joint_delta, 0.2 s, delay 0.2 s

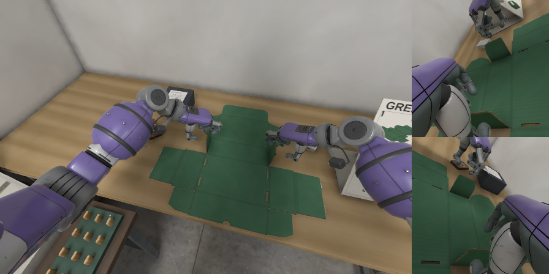R joints 58 34 -39 82 79 -58 -46, 549 -118 86, 9 16 -98, 44 88 18, 30, tips 16 16 107, 16 78 108, 6 44 75, -10 40 66. L joints 52 26 -23 81 69 -69 -51, 549 122 85, 9 -16 -98, -43 88 -18, 30, tips 16 -16 107, 16 -78 108, 6 -44 75, -10 -40 66. Torso joints 469. Base. Camera 144 19 574, 63 16 -76, 24 -97 0

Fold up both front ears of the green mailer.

R386615524643549484453500t500500500i500500500m500500500r500500500 L374598529645553465465501t500500500i500500500m500500500r500500500
